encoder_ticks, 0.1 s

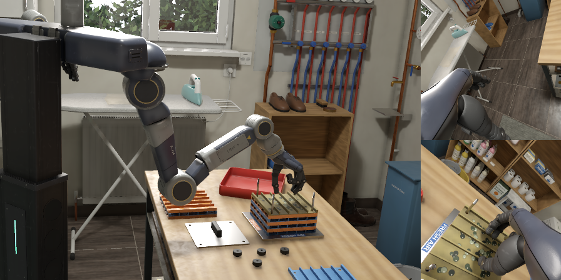R joints 43 24 -10 95 -2 -82 9, 464 -480 128, 0 0 -100, 74 -67 0, 43, tips 15 18 125, 23 75 126, 6 75 126, -10 40 66, -22 39 60. L joints -94 -66 144 125 79 -113 18, 336 358 363, 0 0 -100, -100 0 0, 96, tips 15 12 123, 21 -106 124, 4 -106 125, -13 -107 122, -28 -104 102. Torso joints 657. Base. Camera -1060 -1127 746, 82 50 -28, 54 -84 6
2539,2317,1936,3131,2029,1113,2151,43,15,18,125,23,75,126,6,75,126,-10,40,66,-22,39,60,973,1295,3683,3467,2948,764,2258,96,15,12,123,21,-106,124,4,-106,125,-13,-107,122,-28,-104,102,657,0,0,2048

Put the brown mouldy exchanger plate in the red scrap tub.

2539,2291,1937,3108,2024,1165,2151,43,15,18,125,23,75,126,6,75,126,-10,40,66,-21,39,60,973,1295,3683,3467,2948,764,2258,96,15,12,123,21,-106,124,4,-106,125,-13,-107,122,-28,-104,102,657,0,0,2048
